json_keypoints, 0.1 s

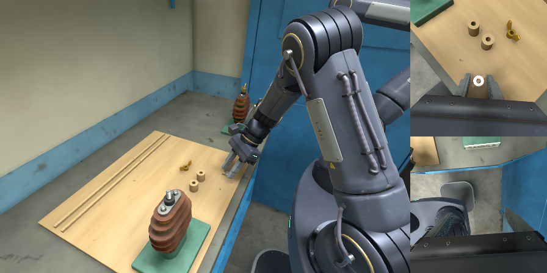R 199 -321 288, 0 0 -100, 0 -100 0, 110. L 396 -18 38, 36 35 -86, 69 -72 -1, 35. Base. Camera 250 502 534, 34 -76 -56, -91 -42 2
{"right": {"points": [199.1, -321.5, 408.2, 198.9, -256.3, 288.3, 198.9, -386.3, 288.1]}, "left": {"points": [352.9, -60.5, 141.9, 414.9, -37.7, 38.1, 376.9, 1.6, 38.4]}, "base": [0.0, 0.0, 0.000]}

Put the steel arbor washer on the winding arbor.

{"right": {"points": [199.0, -321.3, 408.2, 198.9, -256.3, 288.2, 198.8, -386.3, 288.2]}, "left": {"points": [353.2, -59.8, 137.2, 407.4, -29.8, 33.1, 384.7, -6.3, 33.2]}, "base": [0.1, 0.0, 0.000]}
